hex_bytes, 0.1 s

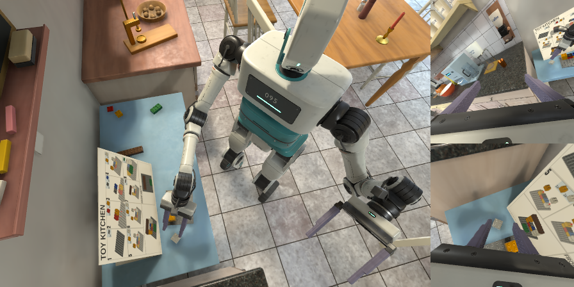R -146 995 103, -22 82 -54, -93 -1 36, 60. L 329 672 8, -72 37 -59, -43 43 79, 128. Base. Camera 1078, 3 89 45, 100 -3 0

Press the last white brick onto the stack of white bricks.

80E7BD86278A87C891878800800800800800800000800800800
